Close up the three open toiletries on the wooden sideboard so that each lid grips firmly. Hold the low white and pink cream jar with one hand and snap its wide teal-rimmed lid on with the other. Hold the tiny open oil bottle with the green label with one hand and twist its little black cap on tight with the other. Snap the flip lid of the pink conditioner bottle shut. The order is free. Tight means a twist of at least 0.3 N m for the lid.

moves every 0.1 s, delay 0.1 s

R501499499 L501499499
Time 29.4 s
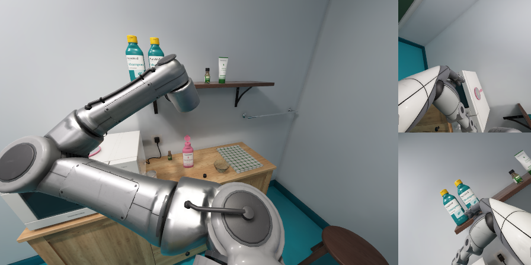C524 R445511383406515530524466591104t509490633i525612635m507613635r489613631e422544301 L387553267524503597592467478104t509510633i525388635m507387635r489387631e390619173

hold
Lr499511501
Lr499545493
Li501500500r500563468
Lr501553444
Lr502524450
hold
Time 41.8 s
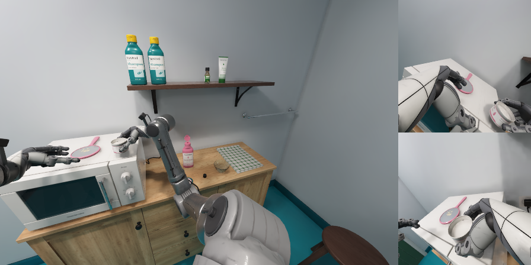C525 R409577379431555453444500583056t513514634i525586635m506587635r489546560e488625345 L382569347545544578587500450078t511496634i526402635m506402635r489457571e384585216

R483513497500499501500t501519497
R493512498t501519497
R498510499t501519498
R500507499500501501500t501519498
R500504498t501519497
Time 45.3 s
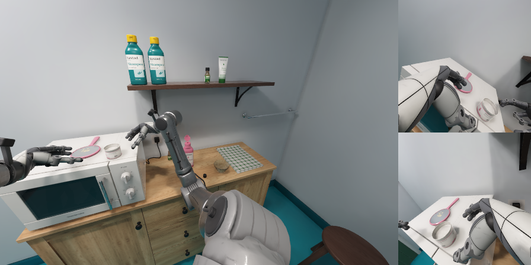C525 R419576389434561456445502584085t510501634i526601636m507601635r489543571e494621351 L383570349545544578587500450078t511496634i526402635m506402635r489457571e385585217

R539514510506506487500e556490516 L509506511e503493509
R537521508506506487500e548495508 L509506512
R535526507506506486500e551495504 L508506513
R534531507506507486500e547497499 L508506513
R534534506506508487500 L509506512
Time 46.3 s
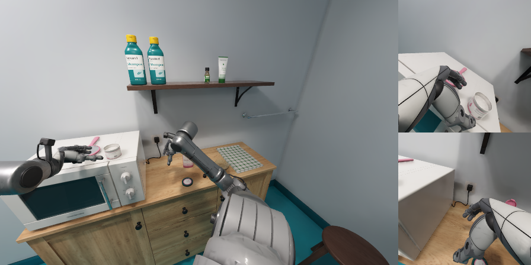C525 R456609399465593487471503596085t510501634i526601636m507601635r489543571e539621352 L390577362545544578586500450078t511496634i526402635m506402635r489457571e389583227

R527537504505508487500 L501499499
R528537505505507487500
R529538505504507486500
R528536505504508486500
R526531505504507487500
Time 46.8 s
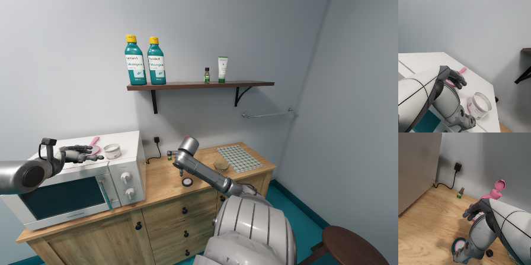C525 R472630403487599498485500599085t510501634i526601636m507601635r489543571e551624345 L390577362545544578587500450078t511496634i526402635m506402635r489457571e389583227

R520522503503505490500
R513514502502503493500
R506506500
hold
hold
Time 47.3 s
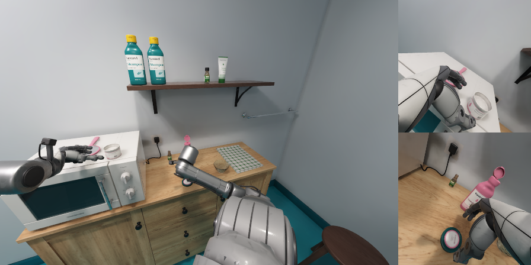C525 R480639405500600502491498600085t510501634i526601636m507601635r489543571e556624343 L390577362545544578587500450078t511496634i526402635m506402635r489457571e389583227

hold
R500503499 L504501503
R500509499 L508505509
R500517499e502504496 L512508516
R500522500 L514510519
R500522500 L513510518
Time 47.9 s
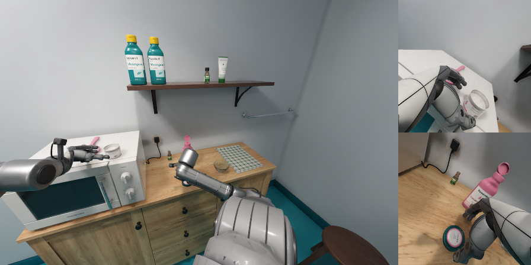C525 R479644405500600502491498600085t510501634i526601636m507601635r489543571e556625341 L394579368545544578586500450078t511496634i526402635m506402635r489457571e392582231

R500519499 L511509515
R500514498 L509507512
R501511498 L507505509
R501507498 L505502505e505494507
R500504499 L504501503e502491505
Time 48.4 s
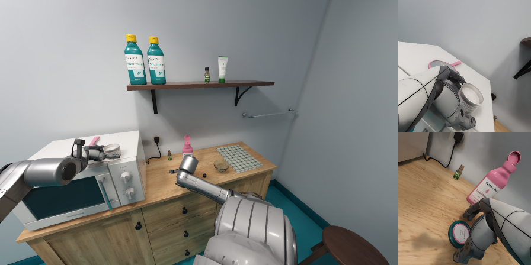C525 R479653405500600502491498600085t510501634i526601636m507601635r489543571e557628338 L398584375545544578586500450078t511496634i526402635m506402635r489457571e398582238

R500501499 Le501493503
hold
hold
Rt500502500i500499500m500498500 Lt500497500i500503500m500502500
Rt501506500i500495500m500495500 Lt501494500i500506500m500505500
Rt501509500i500492500m500492500 Lt501491500i500509500m500508500
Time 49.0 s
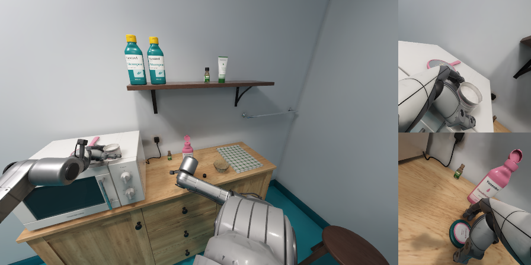C525 R479654405500600502491498600084t511501634i526601636m507600635r489543571e557629337 L399584376545544578587500450075t511495634i526404635m506403635r489457571e398580238

Rt502512500i500490500m500490500 Lt502490500i500511500m500510500
Rt501506500i500496500m500495500 Lt501495500i500506500m500505500
Rt501505500i500495500m500495500 Lt501497500i500499500m500505500
Rt500506501i499498500m500497500 Lt500495500i500502500m500502500
Rt501518500i499492500m500492499r500501498 Lt501483498i499509499m500507498r500500498
Rt502530496i499487499m500487497r500500497 Lt502472495i499515498m500513497r500500497
Rt502533495i499486499m500485497r500500497 Lt502470494i499515498m500514496r500500497
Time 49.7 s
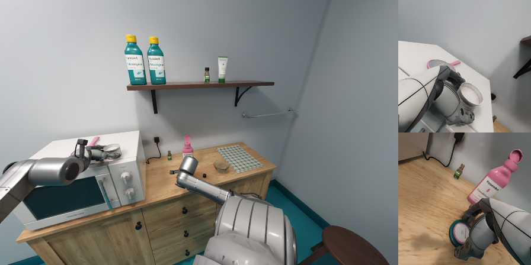C525 R479654405500600502491498600067t512509634i526591636m507591636r489543571e557629337 L399584376545544578587500450057t513486634i526413635m506412635r489457570e398580239

Rt502533495i498485499m500485497r500500497 Lt502470494i499516498m500515497r500500497
Rt502531495i498485498r500500497 Lt502473495i498515498m500514497r500500497
Rt502529495i498486498m500486497r500500497 Lt502475496i498514499m500513498r500500497
Rt502527496i498487499m500487498r500500497 Lt501477496i499512499m500511498r500499497
Rt501525497i498488499m500488498r500501497 Lt501479497i499511499m500510498r500499497
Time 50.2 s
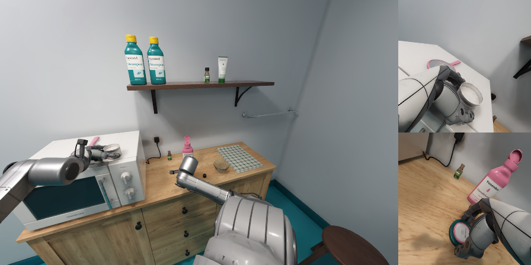C525 R479654405500600502491498600064t512510634i526590635m507591635r489544566e557629337 L399584376545544578587500450056t513485634i526414635m507413635r489457565e398580239

Rt501524497i499489499m500489498r500501497 Lt501481497i499510499m500509498r500499497
Rt501522497i499490499r500501497 Lt501483498i499509499
R501499499t501521498m500490499r500501498 Lt501484498m500508498r500499498
R501496499t501520498 Lt501484498m500508499
R500491499t501520498r500502499 L501500498t501483498r500498499
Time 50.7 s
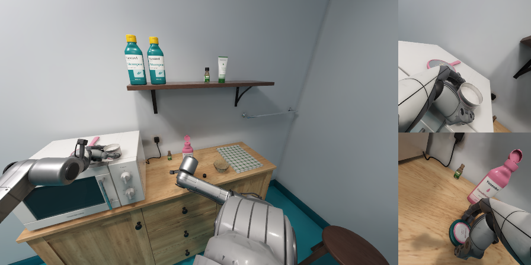C525 R479654405500600502491498600065t512510634i527590635m507591635r489545561e557629337 L399584376545544578587500450056t513486634i526414635m507413635r489455562e398580238

R495484501500499500500t501520498i498491500m500490498 L501501498t501482498
R489479503500497500500t501520498 Lt501482498m500509498
R481473505500496500500t501520498 L500502498t501482498
R475468505500497500500t501521498i499490499 Lt501482498
R472463504t501522498i499489499m500489498e472485526 Lt501482498
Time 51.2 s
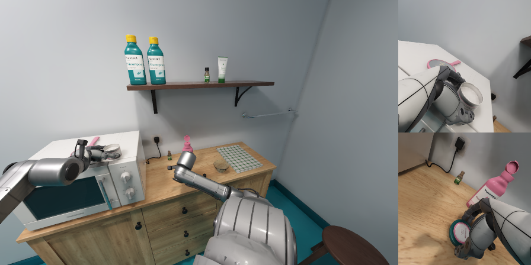C525 R476647406500600502488498599065t512510634i526591636m507591635r489547560e553626342 L399585376545544578587500450056t513485634i526413635m507413635r489453560e397580238

R473459503t501522498e470483526 L501502499500500500500t501482497
R474456501500502500500t501522497e467483525 Lt501482497
R475455499500503500500t501522497e464483524 Lt501482497
R475454497500505500500t501522498m500490498e462482522 Lt501481497i499510499
R475454496500506500500t500521498e462478521 Lt501480497m499510498
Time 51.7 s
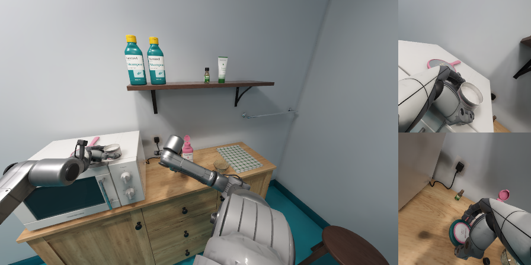C525 R461625408500600502489498599065t512510634i526590635m507591635r489547560e537618355 L399585376545544578587500450056t513485634i526413635m507413635r489453560e398580238

R475454495500506500500t500521498i499490499e470465525 Lt502480497i498511499
R474455494500506500500t500521498e485445531 Lt502480497
R474455493500507500500t500521498e493424534 Lt502480498
R474455491500508501500t500521498i498491500e492416529 Lt502480498
R473456490500509501500t500520498e487419520 Lt502480498
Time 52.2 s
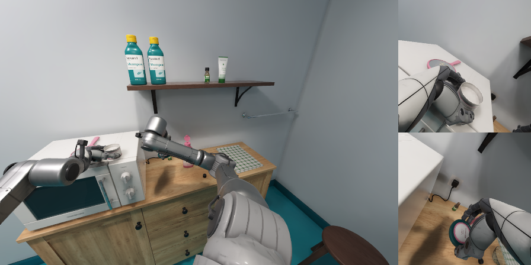C525 R447602406501600502501498600065t512510634i527590635m507591635r489547560e524594370 L399585376545544578587500450056t513485634i526414635m507413635r489453560e398580238

R473458489499510501500t500520499e480425512 Lt502480497
R473460487499510501500t500521498i499490499e475429506 Lt502480497i499510499e502500502
R473463486499510501500t500522498e472435501 L500502498t502481497e502502502
R471465485500511501500t501524497i499489499m500489498e469440496 Lt502481497
R469467483500512501500t501525497e464441491 Lt502481498
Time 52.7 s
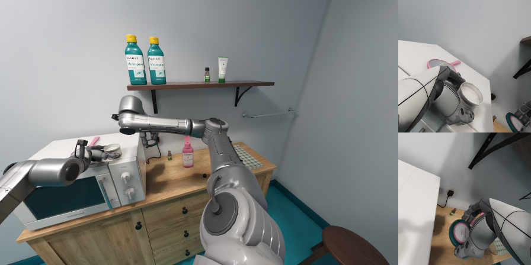C525 R433581400501600502519498598065t512510634i526590635m507591635r489547560e514555376 L399585376545544578586500450056t513485634i526413635m507413635r489453560e398580238

R467470479500513501500t501525497e460444486 Lt502481498
R465472477500514501500t500524497e456447481 L501501499t502481498
R463477474500515501500t500523497e451454477 Lt502480497
R462483472500516500500t500523497e449461473 Lt502481498
R464491471500515500500t500522497e449470472 Lt502481498m500509499
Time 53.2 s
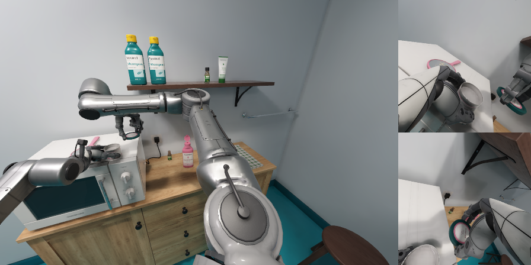C525 R417568391501600502540498591065t512510634i526590635m507591635r489547560e493526368 L399584376545544578587500450056t513486634i526414635m507413635r489453560e398580238

R467496472501514500500t500522498i498490500e453479472 Lt502481498
R475500478501511501500t500522498m500490499e463486477 Lt502480497
R484501485500507501500t500522498e476491483 Lt502481497m499509498
R494501492t500522497e486495490 Lt502481497
Rt500523497i499488499m500488498 Lt502482498
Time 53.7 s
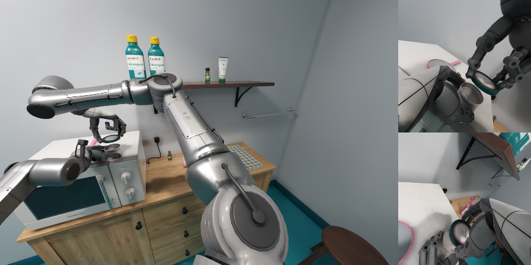C524 R400565378501600502562498578065t512510634i526591636m507591636r489547560e473515355 L399585376545544578587500450056t513485634i526414635m507413636r489453560e399580239

R501499499t500523497
Rt500523497 Lt502481498
R500501499t500523498i498489499 Lt502481497
R500508498t500522498m500489498e495500498 L501502498t502481497
R500516499t500522498e495499497 Lt502481498
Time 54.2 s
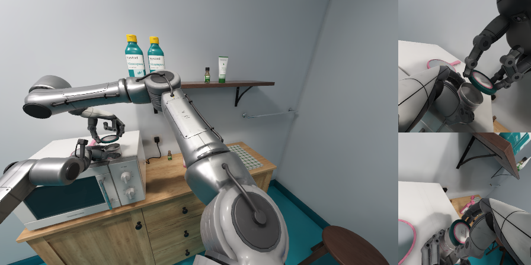C525 R400565378501600501563498578065t512510634i526590636m507591636r489547560e473514354 L399584376545544578587500450056t513486634i526414635m507413635r489453560e398580239

R502516501497500503500t500522497e501497499
R504512503493500506500t500522497e508497503 Lt502481498
R506506505491500507500t500522497e513499506
R506503504491500507500t500522497e512503508
R503502501494500505500t499522498i499490499e507504505
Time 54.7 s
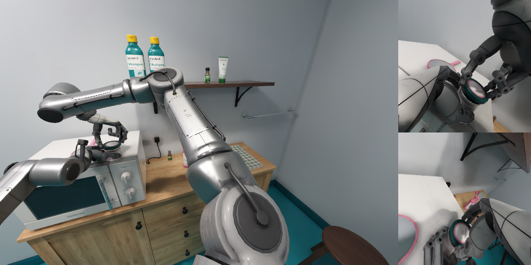C524 R401573379495600493563508578065t512510634i526590636m507591635r489547560e476512355 L399585376545544578587500450056t513485634i526414635m507413635r489453560e398580239

R501502499t499522498
R499501497t499521498
R497500495t499521498m501490498
R497500494t499521498
R497500494t499521498
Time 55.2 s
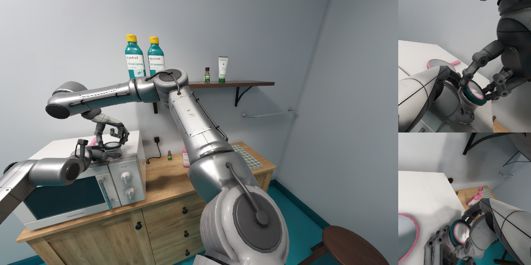C525 R400574379490599488562515577065t512510634i526590635m507591635r489547560e478512356 L399584376545544578587500450056t513486634i526414635m507413635r489453560e398580239

R497500495504500497500t499521498
R497500495507500494500t499520498e482496489
R498501495509500493500t499520498e479492485
R499501496509500493500t499521498e481494486
R500501498506500495500t499521498
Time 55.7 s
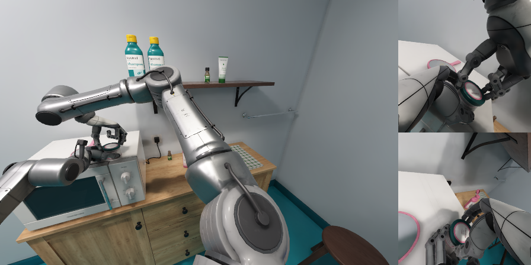C525 R399575377497600496563505578065t512511634i526591635m507592635r489547560e473511353 L399585376545544578587500450056t513485634i526414635m507413635r489453560e398580238

Rt499521498
R501502500t499521497i498489499m500488498
R501502500t499522497
R501502499t499522497
Rt499522498
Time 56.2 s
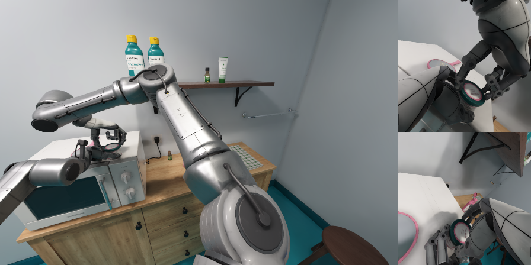C524 R399576378501600501563498578065t512510634i526591635m507591635r489547560e471510351 L399585376545544578587500450056t513485634i526413635m507413635r489453560e398580239

Rt499522498i499489500m500489499
Rt499521498
Rt499516499i499492500m500492499
Rt500505500i499497500m500497500
Rt500499500i499500500m500501500
Ri500501500
Ri500501500m500501500
Rt500499500i500501500m500501500
Rt500498500i500503500m500503500
Rt499495500i500506500m500506500r500499503
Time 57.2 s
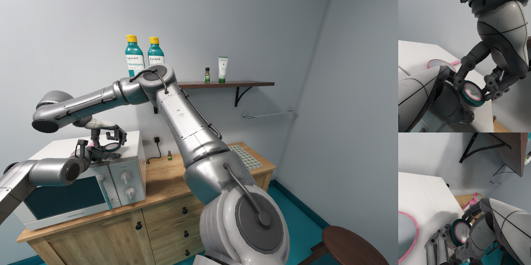C524 R400576378502600501563498578069t512508634i526593635m507593635r489547560e471510351 L399585376545544578587500450056t513485634i526413635m507413635r489453560e398580239

Rt499497500i500504500m500504500r500497506
Rr500497507
R501498499r500498507
R501495498
R500491498r500500503
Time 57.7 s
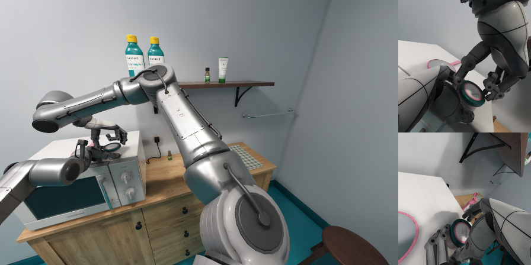C524 R400576378502600501563498578078t511504634i526597635m507598635r489544568e471510351 L399585376545544578587500450056t513485634i526413635m507413635r489453560e398580239

R500486498t500501500r500500502
R500485499t500503500i499498500m499498500e497493493
R501488499t501506500i499495500m499495500e497493493
R501493499t501509500i500492500m500492500
Rt502510500i500490500m500490500
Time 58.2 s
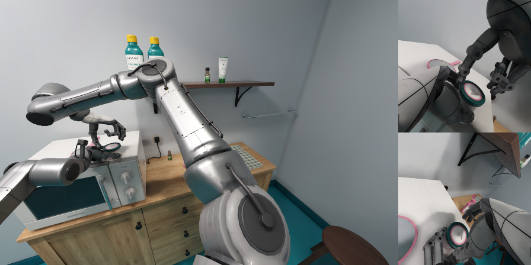C524 R400570378501600501563498578070t512508634i525594635m507594635r489543571e471507349 L399585376545544578587500450056t513485634i526413635m507413635r489453560e398580239

R500499499t502511500i500489500m500489500
Rt501505500i500494500m500493500
Rt500506500i500497500r500500499
Rt500498500i500499500m500499500r499500500
R501499499t500501500i500496500m500496500r500500501
Rt500502500i500498500m500498500r500500501
Rt501514498i499493499m500494498r500500498
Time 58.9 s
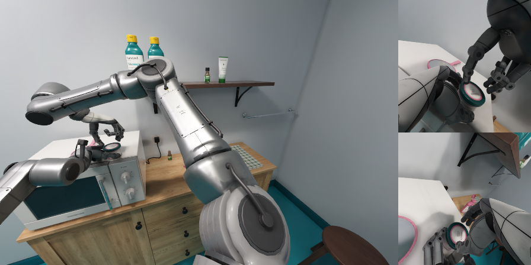C524 R399570378502600501563498578047t513519634i526582636m507582635r489543571e471507349 L399585376545544578587500450056t513485634i526413635m507413635r489453560e398580239

Rt500500501i500499500m500499500r500500499
Rt500499500i500499500
R501502498t499496501i501502500r500500501
R501506498
R501508499i500501500
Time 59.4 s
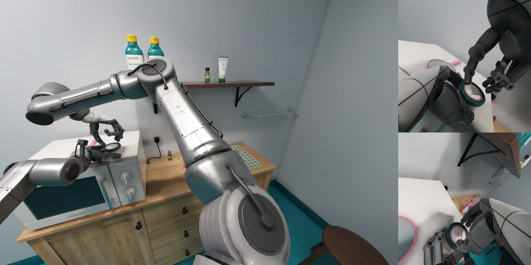C524 R400570377502600501563498578040t514522634i525578635m507579635r489543571e471507349 L399585376545544578587500450056t513485634i526413635m507413635r489453560e398580239

R501507499
R501506499
R501507499
R500509499
R500511499
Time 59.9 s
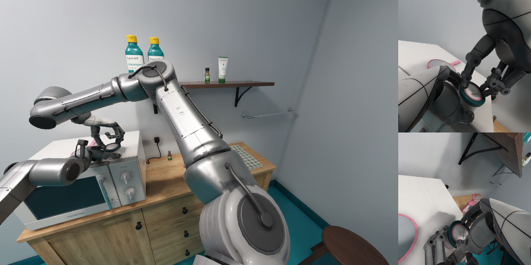C524 R399573378501600502563498578041t514523634i526579635m507579635r489543571e471508350 L399585376545544578587500450056t513485634i526413636m507413635r489453560e398580239

R500513500t500499500
R500515500
hold
R500515500t500502500i500499500m500499500 Lt502482497i498512498
Rt500506500i500497500m500497500r500500498
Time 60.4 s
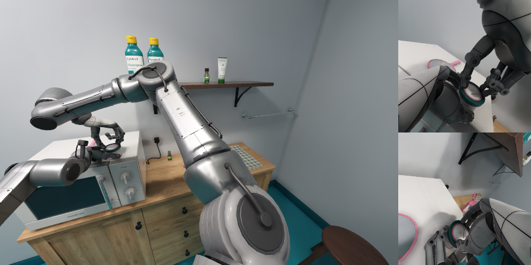C524 R399574378500600502563498578041t514523633i526579635m507580635r489543571e470509351 L399585377545544578587500450056t513484634i526412636m507412635r489453560e398580240

Rt501510499i500495500m500495499r500500497
Rt500510499 Lt502486498i499509499m500508499
R500513500t500506500i500497500m500499500r500500499 Lt500495500i500503500m500503500
R500510501t499499500i500501500m500506501r500500502 Lt500501500i500500501m499500500
R501504501t499493500i500504500m500509501r500500503 L500501500i500499500m500499500
R501498501500500499500t499496501i500501500m500504501 L500500500t500501500
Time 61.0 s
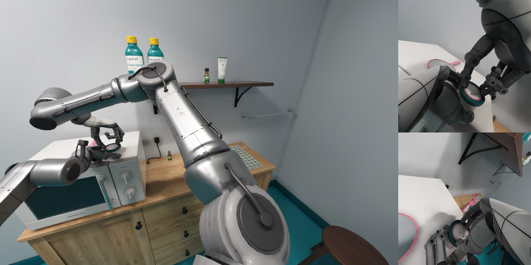C524 R399573378500600502563498578039t514524633i526581635m507577634r489543569e470509351 L399585377545544578587500450058t513485634i526411636m507411636r489453560e398580240

R502491500501499501500t499492501i500505500m500505500 Li500499500m500499500
R504486498502497503500t498489501i500507500m500506500 L501497498t500502500i500497500m500497500
R508487496503494507500t498489500i500509500m500509500 L501495494t499507500i500494500m500494500r500502503
R511493496504491510500t498490499i500510500m500510500 L500494492t498510500i499492500m500492500r500503506
R512497497504489512500t499491499i500510500m500511500e534496513 L496494488t499507500r500501506
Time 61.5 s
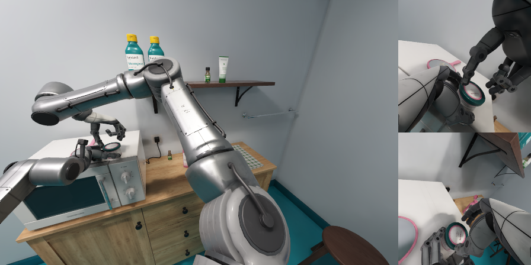C525 R401570377496600503559500580060t512512634i526589635m507588635r489543571e477506351 L399584376545544578587500450065t512489634i526408636m507407636r489454561e398580238

R513501498504489513500t499491500i500510500m500510500 L492493484i500498500m500498500r500501506
R513502498504488514500m500507500 L488489477r500501505
R513503498505488514500 L485486472t500499500m500502500r500501504
R513503498505488514500 L482482467502500499500t501495500i500504500m500505500
R513503498504488514500 L480479464503500498500t501492500i500507500m500508500
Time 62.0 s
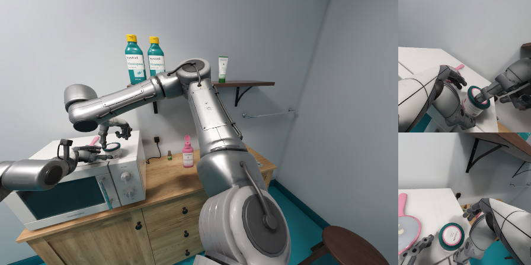C525 R406570377471595508540504591085t510500634i526601635m507601635r489543571e498507359 L394580367545544578587500450077t511496634i526403636m507403636r489457570e391580230

R513503498504488514500 L478478462504501497500t502490500i500510500m500510500
R513503499504488514500 L477478462505501497500t502490500i500510500m500510500
R513503499504488515500 L478479464506501497500t501497500i500505500m500505500e488511471
R513504499504489514500 L480481467506501497500t500497500i500504500m500504500
R512504499504489513500 L485486475505500497500t500499500
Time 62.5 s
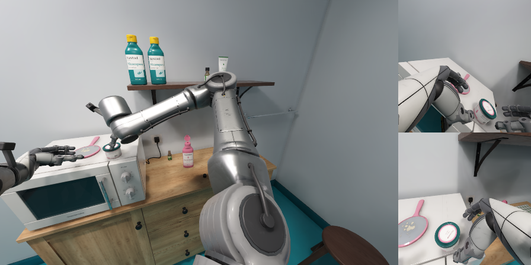C525 R411572377446584506518504598085t510500634i526601635m507602635r489543571e520516366 L382569349546536581587500450052t513483634i526415636m506416636r489456571e382582214

R511503499504490512500 L491490484503500498500t500492499i499505499m500505498r500500499
R508502499503492509500 L497495492t500499500i500501500m500500499r500500501
R506501499502495506500 Lt500499500m500499500
L500500498t500502500r500500501
hold
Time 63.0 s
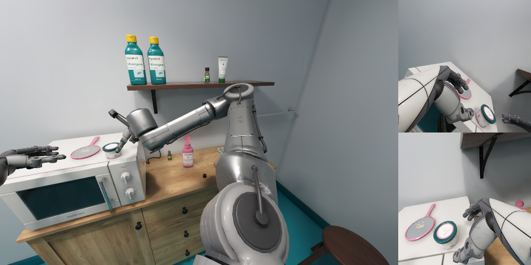C525 R415573377432573502503500600085t510500634i526601635m507602635r489543571e535524367 L377564342547531582587500450045t514480634i526418635m506419634r489456571e379584207

hold
hold
R496502499
R490506499500500501500
R483510499
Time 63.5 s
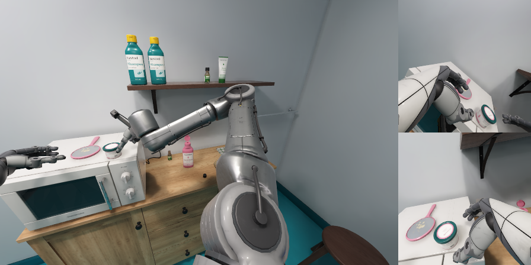C524 R414573377431572501502500600085t510500634i526601635m507602635r489543571e535525367 L377564342547531582587500450048t513481634i526417636m506417635r489456572e379584207

R479513500500500500500
R479514499
R481513499
R485510498
R489507498
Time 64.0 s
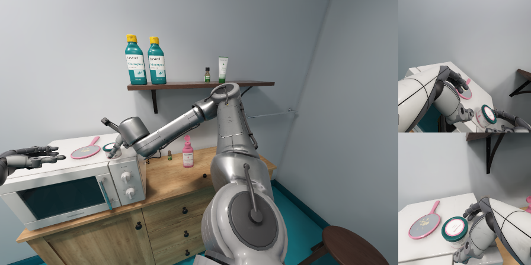C525 R404580378431572501502500600085t510500634i526601635m507602635r489543571e523524369 L377565342547531582587500450048t513481634i526417636m506417635r489456572e379584207

R492505499
R495503499
R498501499
hold
hold
